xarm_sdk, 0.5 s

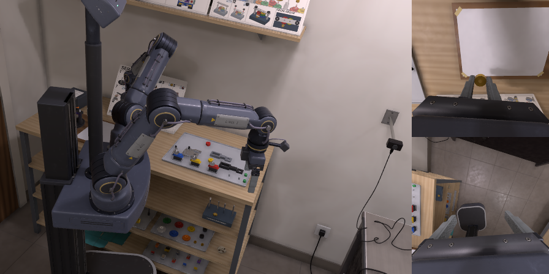R 528 -189 359, 0 0 -100, 0 -100 0, 110. L 24 559 123, 0 0 -100, -90 43 0, 26. Base. Camera 272 -1218 1136, 7 85 -52, 99 -1 13
right.set_servo_cartesian([527.9, -188.6, 359.4, 179.9, 0.1, -0.1])
right.set_gripper_position(850)
left.set_servo_cartesian([23.5, 558.6, 122.9, -179.8, -0.2, -115.5])
left.set_gripper_position(200)
base.move(0.0, 0.0, 0.0)

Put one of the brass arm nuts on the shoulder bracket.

right.set_servo_cartesian([528.0, -188.7, 359.4, 180.0, 0.0, -0.1])
left.set_servo_cartesian([-102.0, 576.4, 138.4, -180.0, -0.2, -98.7])
left.set_gripper_position(110)
base.move(0.1, -0.1, 0.0)
